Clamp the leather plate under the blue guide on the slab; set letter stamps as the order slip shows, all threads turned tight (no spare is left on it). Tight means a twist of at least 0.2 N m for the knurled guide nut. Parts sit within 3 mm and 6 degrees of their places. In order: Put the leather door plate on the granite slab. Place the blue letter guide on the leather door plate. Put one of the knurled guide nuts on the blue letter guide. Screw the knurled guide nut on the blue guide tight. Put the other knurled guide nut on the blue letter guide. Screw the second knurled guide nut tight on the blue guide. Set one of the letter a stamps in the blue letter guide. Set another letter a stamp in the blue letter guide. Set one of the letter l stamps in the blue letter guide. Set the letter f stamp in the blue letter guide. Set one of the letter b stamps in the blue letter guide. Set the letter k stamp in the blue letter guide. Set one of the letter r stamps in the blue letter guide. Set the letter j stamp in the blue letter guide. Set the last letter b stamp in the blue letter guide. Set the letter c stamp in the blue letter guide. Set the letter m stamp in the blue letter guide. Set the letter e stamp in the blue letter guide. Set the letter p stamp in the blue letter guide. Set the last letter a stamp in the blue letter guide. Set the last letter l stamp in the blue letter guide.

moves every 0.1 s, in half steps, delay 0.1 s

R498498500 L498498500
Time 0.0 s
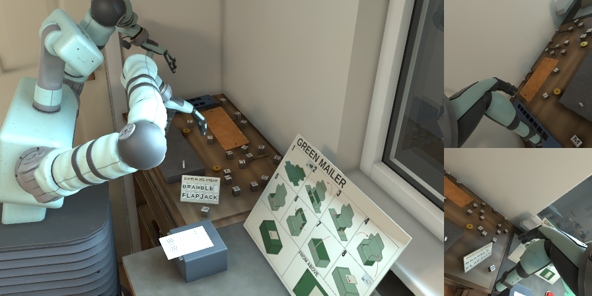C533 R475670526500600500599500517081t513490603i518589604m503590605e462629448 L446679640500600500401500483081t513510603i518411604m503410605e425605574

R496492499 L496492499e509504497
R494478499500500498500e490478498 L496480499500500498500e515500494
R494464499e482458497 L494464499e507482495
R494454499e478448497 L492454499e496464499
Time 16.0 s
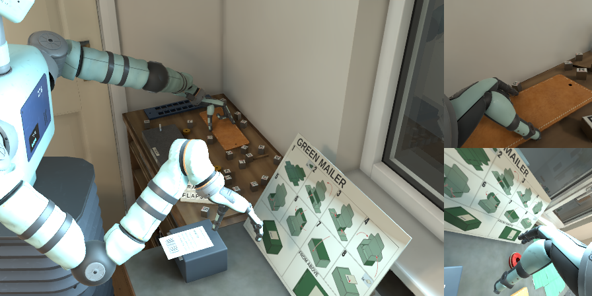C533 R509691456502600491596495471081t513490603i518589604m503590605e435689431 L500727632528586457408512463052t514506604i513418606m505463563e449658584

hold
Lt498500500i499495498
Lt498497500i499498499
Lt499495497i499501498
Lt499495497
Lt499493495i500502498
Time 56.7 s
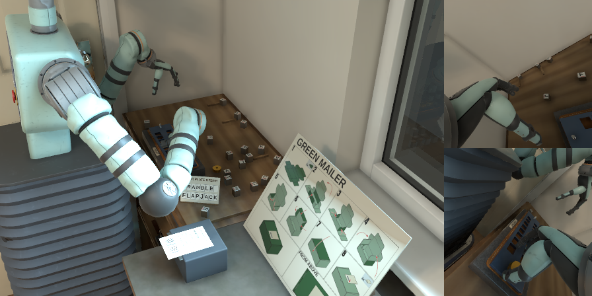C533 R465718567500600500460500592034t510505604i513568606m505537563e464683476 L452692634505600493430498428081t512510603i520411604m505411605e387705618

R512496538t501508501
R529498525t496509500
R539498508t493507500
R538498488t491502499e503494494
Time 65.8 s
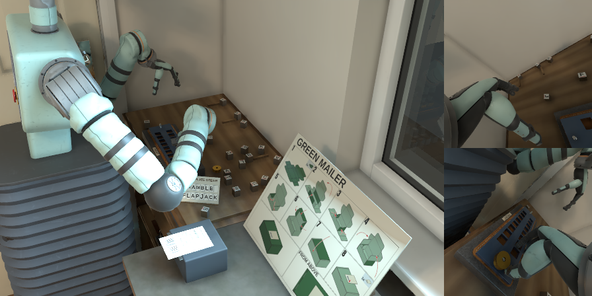C533 R472718568500600500460500591027t509513605i513568606m505537563e466682478 L452692634505600493430498428081t512510603i520411604m505411605e387705618

Rt504499500
R498498500t504500500
hold
Rt502501500
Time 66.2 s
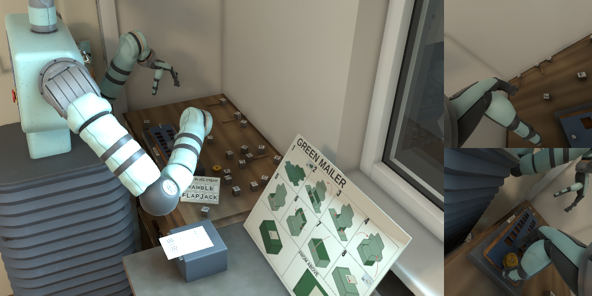C533 R470718566500600500460500591030t512509605i513568606m505537563e464682476 L452692634505600493430498428081t512510603i520411604m505411605e387705618

Rt501502500
Rt500502500
Rt499502500
R494498501
R479498503
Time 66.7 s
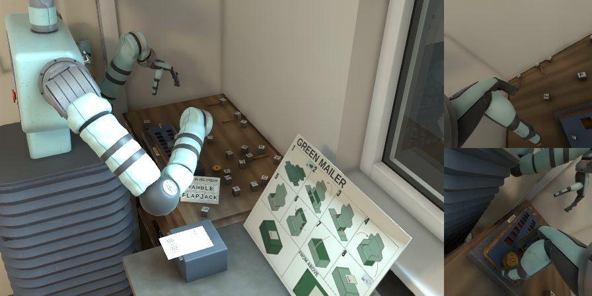C533 R470718566500600500460500591030t513510605i513568606m505537563e464682476 L452692634505600493430498428081t512510603i520411604m505411605e387705618

R467498507t500502500
R466496521t502504500
R476496535t502507500
R496496540
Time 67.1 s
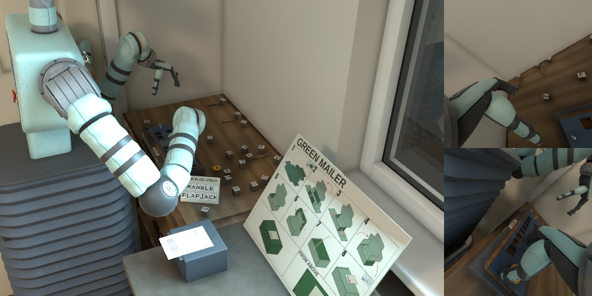C533 R464718568500600500460500591034t514506605i513568606m505537563e463683477 L452692634505600493430498428081t512510603i520411604m505411605e387705618

R516496537t498508500
R533498521t495506499
R540498502t494503499
R531498481t495499500e500496488
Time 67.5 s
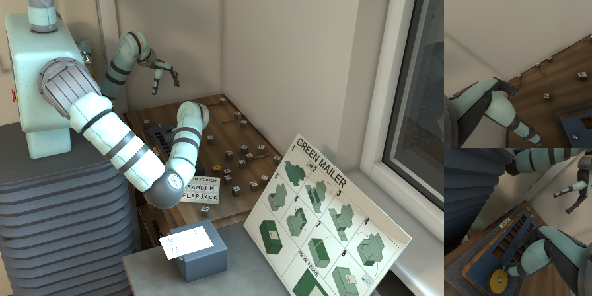C533 R468718574499600500460500591023t514516604i513568606m505537563e466684483 L452692634505600493430498428081t512510603i520411604m505411605e387705618

R515496466t498497500
R496496463t500496501
R481498467t502495501
R483498481t505495501
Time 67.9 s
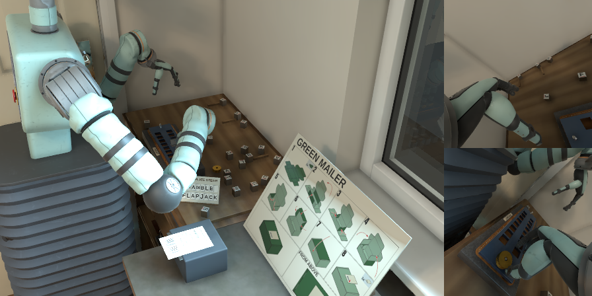C533 R471718567500600500459500591026t508513604i513568606m505537563e466682478 L452692634505600493430498428081t512510603i520411604m505411605e387705618

Rt506498500
R496498499t504500500
hold
hold
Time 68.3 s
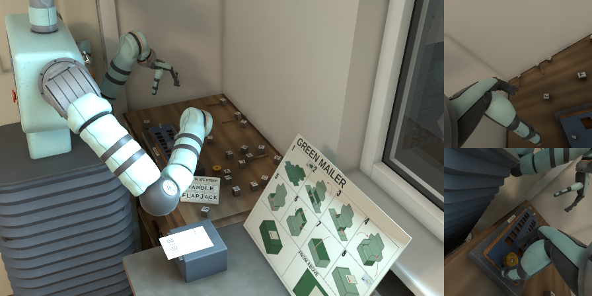C533 R470718566500600500460500591030t514509605i513568606m505537563e464682476 L452692634505600493430498428081t512510603i520411604m505411605e387705618

Rt501502500
hold
Rt500502500
R498496500500494500500t499500500i500497500
R501498496500470500500t499502500i500498500
R501498492500446500500t499506499i500494499m500500499
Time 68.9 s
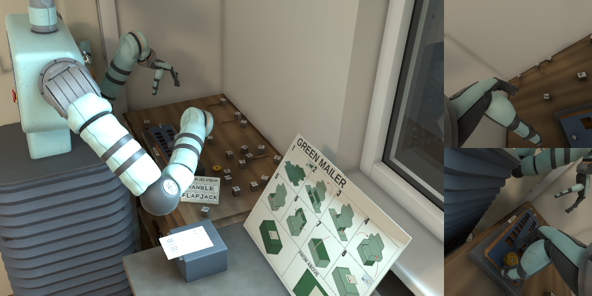C533 R470718565500600500455500589029t514510605i513566606m505537563e465682476 L452692634505600493430498428081t512510603i520411604m505411605e387705618

R504498490500434500500t500512499i501490499m500500497
R503500492500436500500t500512498i501489498e531486535
R501498496500462500500t500501500i500501500m500500501
R498496498500488500500t499497501i499505501m500500502
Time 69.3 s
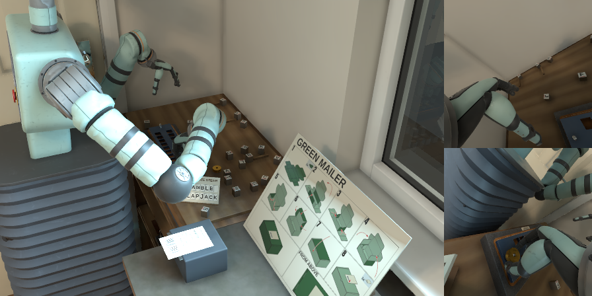C533 R471719564500600500420499561014t514520604i514557604m505537560e471678482 L452692634505600493430498428081t512510603i520411604m505411605e387705618

Rt499496501i499506501
Ri499502500
Rt500503500i500497500
Rt500506500i500493500
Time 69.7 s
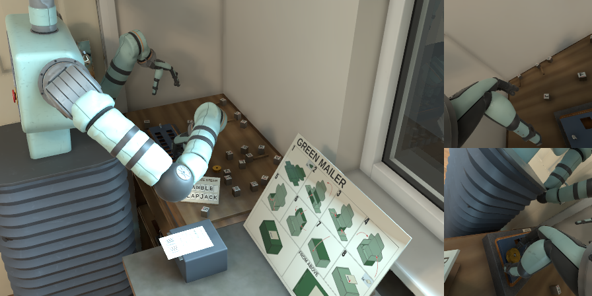C533 R471719563499600500419499559021t513516605i512562605m505537562e472677482 L452692634505600493430498428081t512510603i520411604m505411605e387705618

R498498500498500498500i500495500
Rt500505500i500495500
Rt499500500i501495500
Rt500501500i501498500
R498498500500506500500t500508498i501494498m500500499
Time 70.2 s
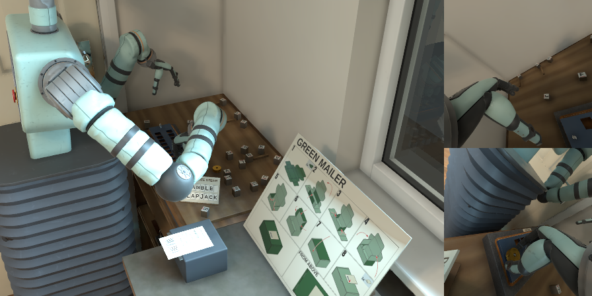C533 R471718563500600500419500559014t513520605i512557606m505537562e472677483 L452692634505600493430498428081t512510603i520411604m505411605e387705618

R498498500500534500500t501515496i501488496m500500497
R496498499500562500500t502518495i502485495
R496498497500576500500m500500497e456520457
R498498500500578500500i502486496m500500497
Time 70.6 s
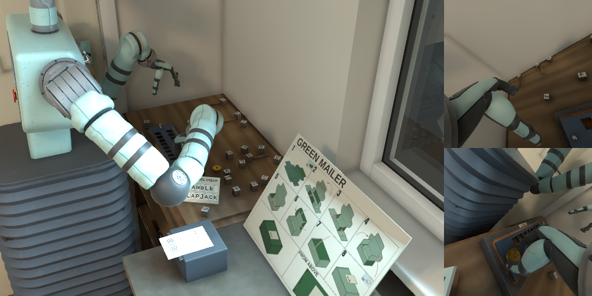C533 R471719563500600499436500577012t511522604i513555605m505537560e469679478 L452692634505600493430498428081t512510603i520411604m505411605e387705618

R498498500500578498500e450526470
R498498500500580498500t506517495m500500497
R498498500500580498500
R498498502500578500500e439546505
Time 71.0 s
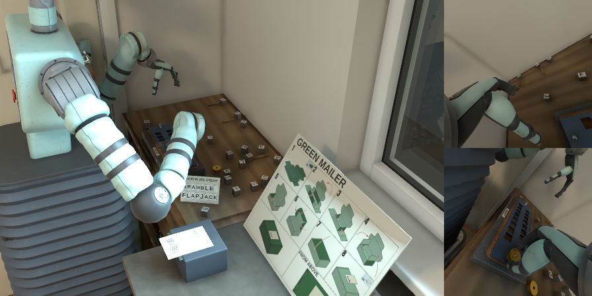C533 R471719563500600499490501600011t510523604i513556605m506537557e458684471 L452692634505600493430498428081t512510603i520411604m505411605e387705618

R496498501500578500500m500500498
R498498502500580498500
R498498502500580498500
R498498500498580498500t508517495m500501499
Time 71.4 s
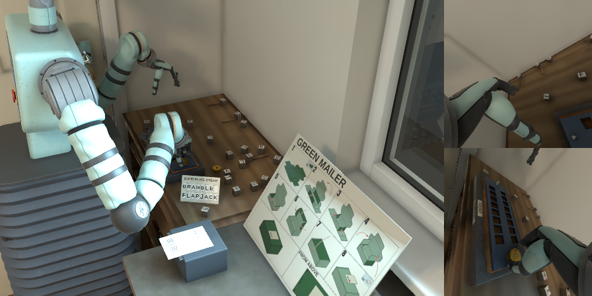C533 R471719563499600500548500588011t509522604i513555605m506537554e445694474 L452692634505600493430498428081t512510603i520411604m505411605e387705618

R498498500498580498500
R496498501500574500500t510516495
R493496503498546500500
R493496503498518500500t513516496
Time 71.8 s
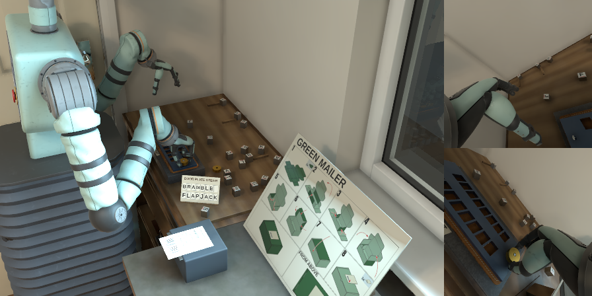C533 R471719563500600501588500547011t507523604i513555605m506538553e428705488 L452692634505600493430498428081t512510603i520411604m505411605e387705618

R495498503
hold
R498496500500500500500
hold
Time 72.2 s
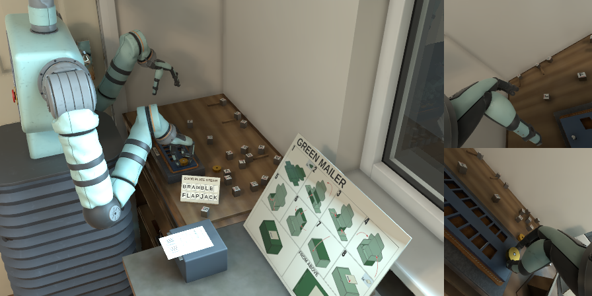C533 R471718563500600500592500540011t512523604i513556605m506538553e425706490 L452692634505600493430498428081t512510603i520411604m505411605e387705618

hold
hold
Rt505514496i501488496
R495498507t502506499i500495499
R494498509498498500500t500499500i500501500
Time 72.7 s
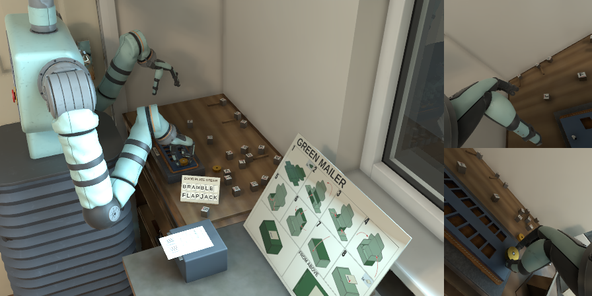C533 R471718562500600500592500540011t513523604i512555605m506538553e425706490 L452692634505600493430498428081t512510603i520411604m505411605e387705618

R495498507t501499500i500501500
Rt502499500i501501500
Rt502498500i501502500
Rt501496500i500504500
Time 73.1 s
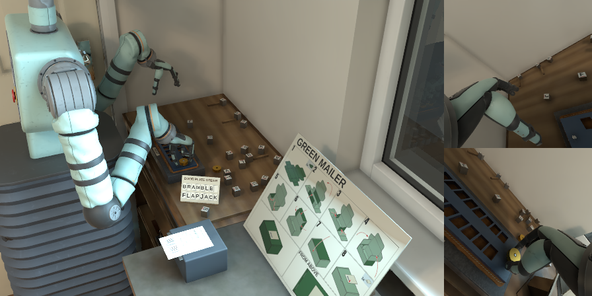C533 R471718563500600500592500540015t512520605i513558605m506538553e425706491 L452692634505600493430498428081t512510603i520411604m505411605e387705618

Rt501495500i500504500m500499504
R498498500t500497500m500498506
Ri500501500m500499506
Rm500500505
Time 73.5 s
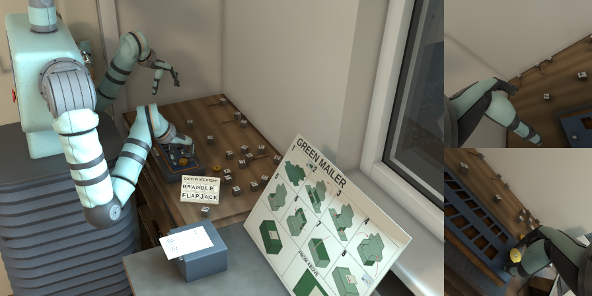C533 R471718563500600499591500540020t513516605i513562605m506537558e425706491 L452692634505600493430498428081t512510603i520411604m505411605e387705618

hold
Rm500500502
hold
R498498500500498500500m500500501
R498498500500478500500
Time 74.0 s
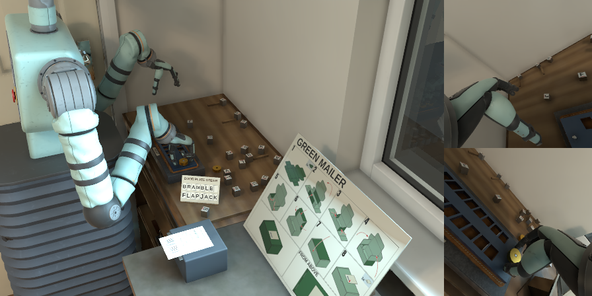C533 R471718563500600499591500541021t513516605i513562605m506537562e425706491 L452692634505600493430498428081t512510603i520411604m505411605e387705618

R498498502500454500500
R498498500500432500500
R498498500500418502500
R498498500500420502500
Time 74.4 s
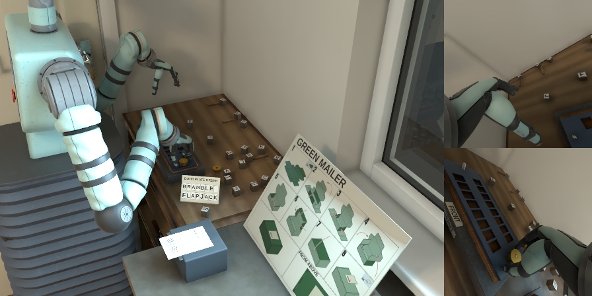C533 R470719564501600499569500573021t513516605i513562605m506537562e435701482 L452692634505600493430498428081t512510603i520411604m505411605e387705618

R498498502502432502500
R498498502502458502500
R498498500500484500500
R498498500500496500500
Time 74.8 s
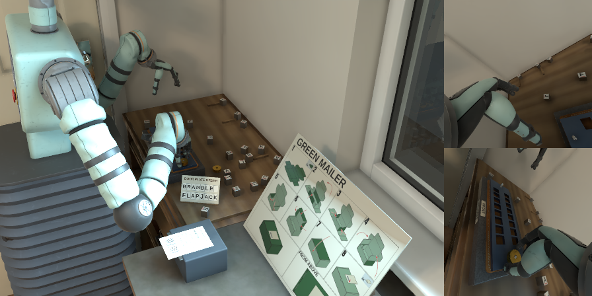C533 R470718564500600499534500594021t513516605i513562605m506537562e449692472 L452692634505600493430498428081t512510603i520411604m505411605e387705618

hold
Rt499502500i500498500
R498498498t499508500i500493500
R499498496500502502500t500508500i501492500
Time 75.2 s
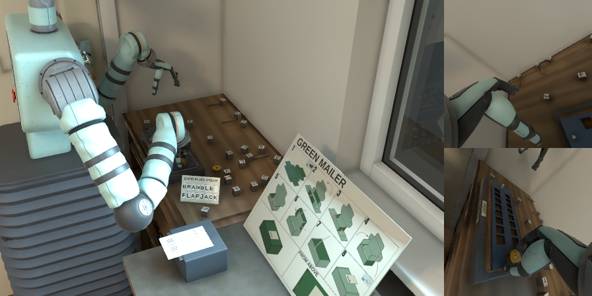C533 R470718564500600500533500594020t513517605i513562605m506537562e449691472 L452692634505600493430498428081t512510603i520411604m505411605e387705618

Rt501512497i501488497m500500499
R498498500500500500500t502522492i503479492m500500497
Rt504532485i505469485
Ri505471486m500500497
Rt504532486i506470486m500500497
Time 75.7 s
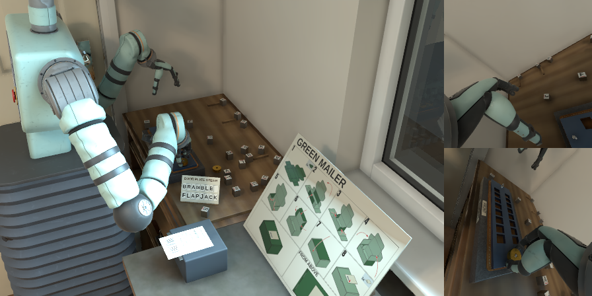C533 R470719563500600500533501594010t513523604i513555605m506537559e449691472 L452692634505600493430498428081t512510603i520411604m505411605e387705618

Rt503531486i505469485
R498496502500510500500m500500497
R498496500500524500500
R498498500500530500500
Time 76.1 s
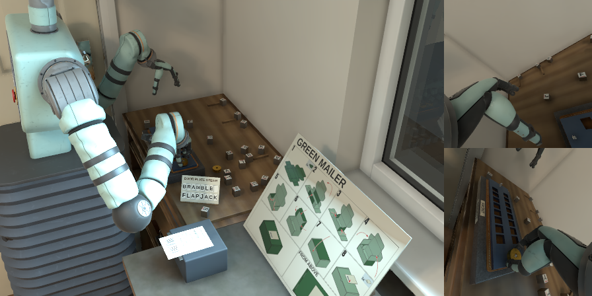C533 R470719563499600500539501592010t512523604i513555605m506537556e448691472 L452692634505600493430498428081t512510603i520411604m505411605e387705618

R498498500500530498500t505532485i505470485m500500498
R498496500500530498500
R500496500498532500500
R500498500498532500500t509532485m500501498
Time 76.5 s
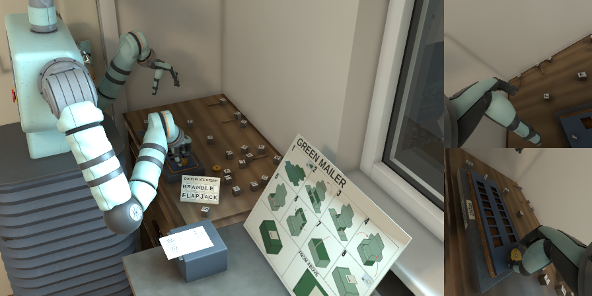C533 R470719563499600500559500581010t508524604i514555605m506537554e442696475 L452692634505600493430498428081t512510603i520411604m505411605e387705618

R500496500500530500500
R500496498500530500500
R500498498500532500500
R500496500498532498500t512532485
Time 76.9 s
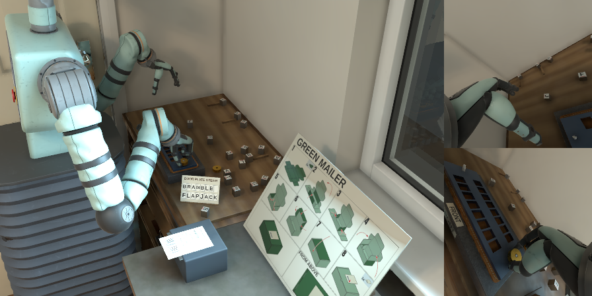C533 R470719564499600500576501565010t507524604i514555605m506538552e436701481 L452692634505600493430498428081t512510603i520411604m505411605e387705618

R498496498498530498500
R498498498500530500500
R500498498500530500500e472512534
R498496498500522500500t513532485i504471486
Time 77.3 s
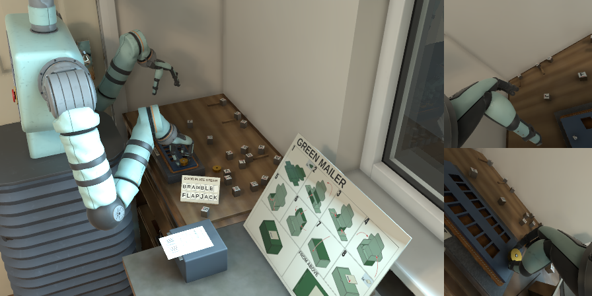C533 R470719564499600500589501546010t507524604i515555605m506538552e428704488 L452692634505600493430498428081t512510603i520411604m505411605e387705618

hold
hold
Rt514532485
Rt514531485i504472487
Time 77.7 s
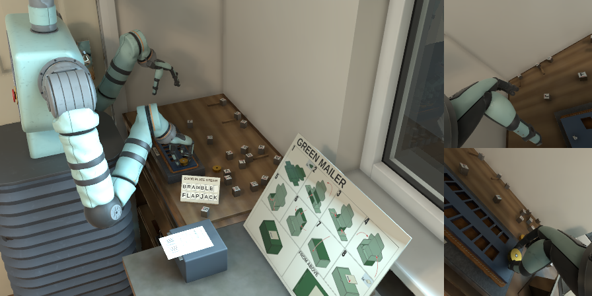C533 R470719564499600500592501540010t508524604i514555605m506538552e426706491 L452692634505600493430498428081t512510603i520411604m505411605e387705618

Rt514524491i502479492
Rt513518494i501485495
Rt510513496i500489497
Rt507510497i501491498
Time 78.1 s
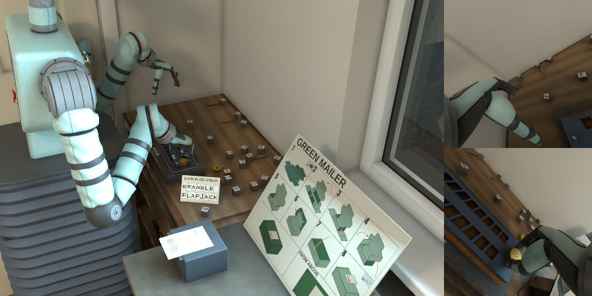C533 R470718564499600500592501540010t517524604i513556605m506538552e426706490 L452692634505600493430498428081t512510603i520411604m505411605e387705618

Rt498506499i501493499
Rt497504499i501494498
Rt497503499i500494498m500500501
Ri500495499
Rt497503499m500500502
hold
Rm500499502
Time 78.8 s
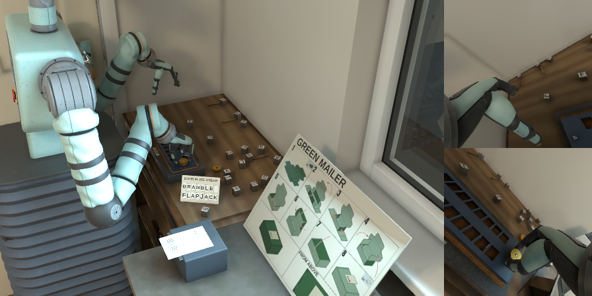C533 R470718564499600500592501540011t516523604i513557605m506538554e426706491 L452692634505600493430498428081t512510603i520411604m505411605e387705618

hold
Rt498503500
Rt499501500i500498500
Rt500500499i500501500m500501499
Rt500499500
Rt500498500i500502500
Rt500498500i500502500
Rt500497500i500503500
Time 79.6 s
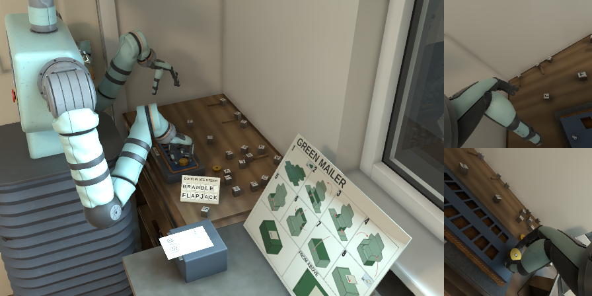C533 R470718563499600500592501540014t516522604i513559605m506538554e426706491 L452692634505600493430498428081t512510603i520411604m505411605e387705618

Ri500503500
Rt500498500i500503500
hold
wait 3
R500498500500480500500
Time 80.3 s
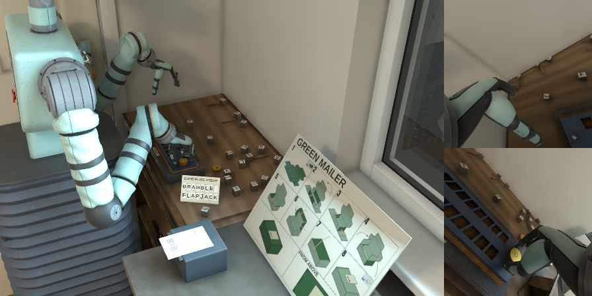C533 R470718563499600500592501540019t516519604i513563605m506538554e426706491 L452692634505600493430498428081t512510603i520411604m505411605e387705618

R500498500498446500500
R500498498500418500500
R501498496500402500500
R501498496500402500500
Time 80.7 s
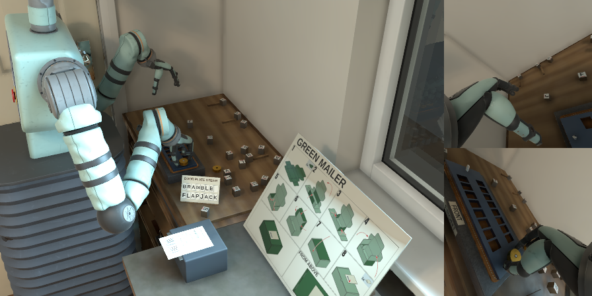C533 R471718563500600499565501576019t516519604i512563605m506538554e437700480 L452692634505600493430498428081t512510603i520411604m505411605e387705618

R498498498502412500500
R498498498502440502500i500499499
R498498500502474502500
hold
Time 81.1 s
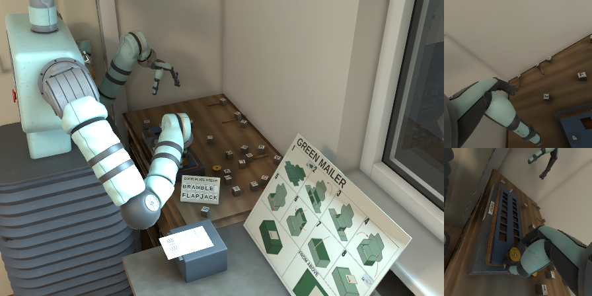C533 R471719563501600500516500599019t516519604i512563605m506538554e454687470 L452692634505600493430498428081t512510603i520411604m505411605e387705618

R498496500t499499500i500500501m500499503
Rt497499501i500501501m500499508
Rt497505501i500495501
R496498501498500500500t498510500i501489500
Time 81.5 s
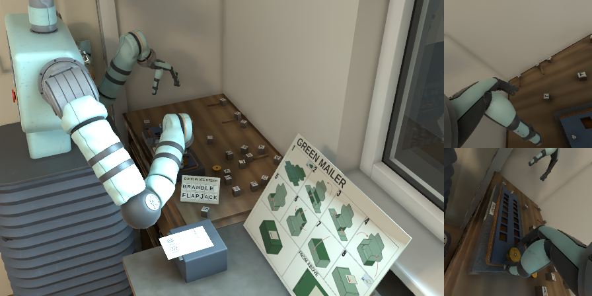C533 R471718563500600500515500599019t514518605i512563605m506537559e454686469 L452692634505600493430498428081t512510603i520411604m505411605e387705618

R495496503t500505499i501494499
Rt501516495i502484495m500500499
Rt503528489i504474489m500500497
Rt504534484i505469485
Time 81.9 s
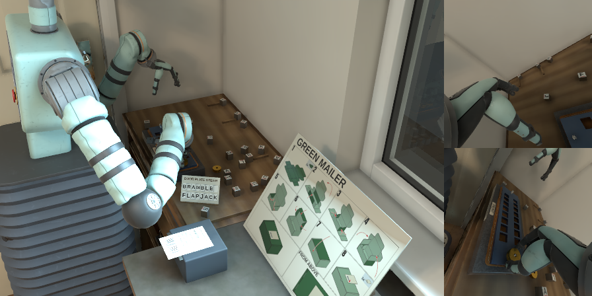C533 R471718563500600499515501599012t513522604i513556605m506537561e455686470 L452692634505600493430498428081t512510603i520411604m505411605e387705618

Rm500500497
Rm500500497
R500496500500508500500
R500496500500522500500m500500497
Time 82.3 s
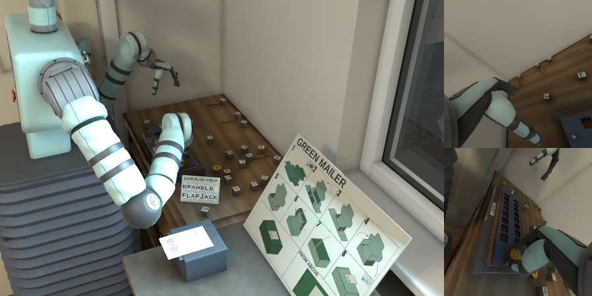C533 R470718563500600499516501599010t513524604i515555605m506537557e455686470 L452692634505600493430498428081t512510603i520411604m505411605e387705618

R500496502500530500500
R500496502500532500500
R502496500500534498500t507533485m500500498
R502496500500534498500
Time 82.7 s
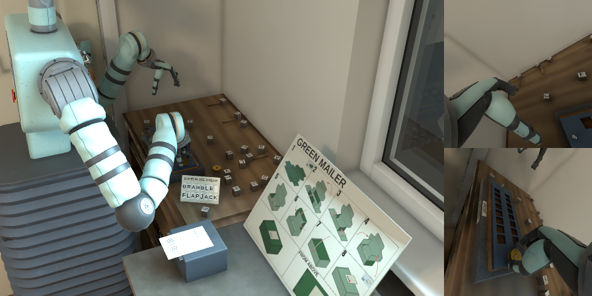C533 R470718563499600500537501593009t509524604i515555605m506537555e450690471 L452692634505600493430498428081t512510603i520411604m505411605e387705618

R502496500498534500500t510533485m500501498
R502496500498534500500
R502496498500534498500t513533484
R504496499500534498500
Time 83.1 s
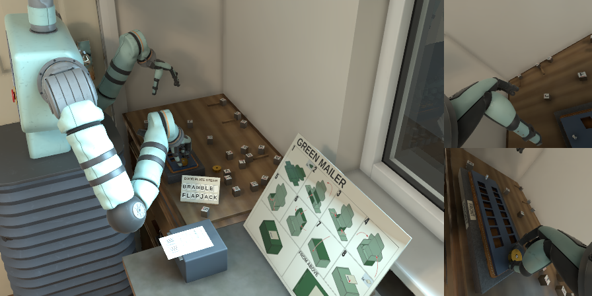C533 R470718564499600500558501581009t506524604i516554605m506538553e445695475 L452692634505600493430498428081t512510603i520411604m505411605e387705618

R504496499498536498500
R505496497498536498500
R505496497500526498500t516533484i502472486
R503496496500512500500
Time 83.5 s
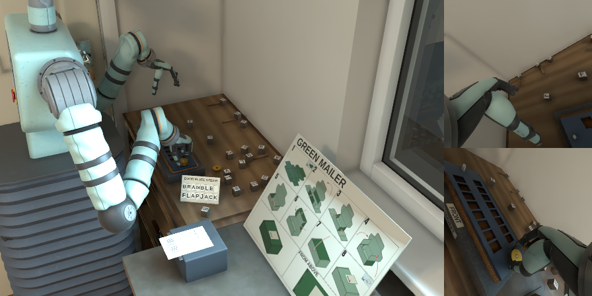C533 R470718564500600499576500565009t507524604i516554605m506538553e437700480 L452692634505600493430498428081t512510603i520411604m505411605e387705618

R500496498
hold
Rt517534483i504472487
Rt517528488i502479491
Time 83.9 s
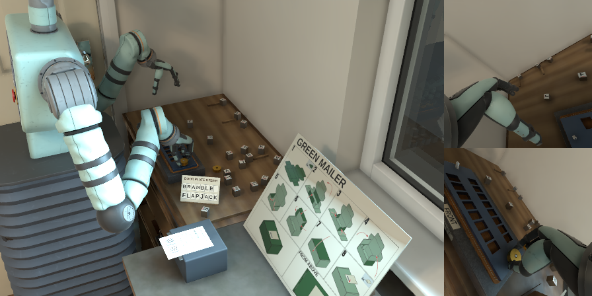C533 R470718564500600500578501563010t508523604i514554605m506538553e436701482 L452692634505600493430498428081t512510603i520411604m505411605e387705618

Rt515521493i501485495
Rt511516495i500488496
Rt509513496i500491497
Rt507511497i500492498
